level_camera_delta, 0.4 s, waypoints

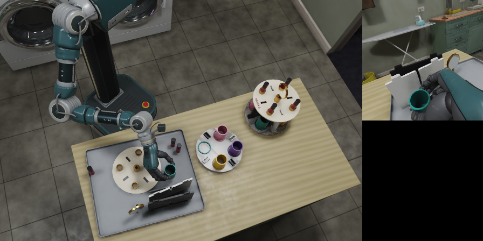R 39 1252 358, 70 67 -25, -33 -1 -95, 39, tips 15 19 124, 21 73 125, 4 73 126, -13 66 121, -27 68 110. Base. Camera 2175, 6 91 42, 100 -7 0

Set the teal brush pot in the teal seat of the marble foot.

R610502594500484500485t500522495i500487497m500492498r500498499l500500500 B500500500
